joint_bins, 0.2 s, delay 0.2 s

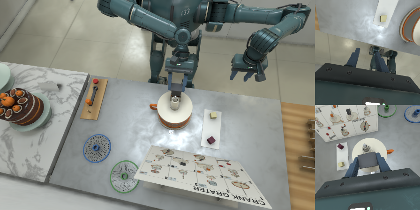R joints 130 0 -108 93 -90 72 91, 488 76 1010, 64 1 -77, 3 -100 1, 49. L joints 129 63 -104 102 -68 107 41, 405 330 1020, 0 0 -100, 2 -100 0, 44. Torso joints 265. Base. Camera 839 103 1648, -37 -14 -92, -19 98 -7

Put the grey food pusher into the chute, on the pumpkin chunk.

126 127 126 130 125 126 132 91 128 128 128 128 128 128 128 103 128 128 128 128
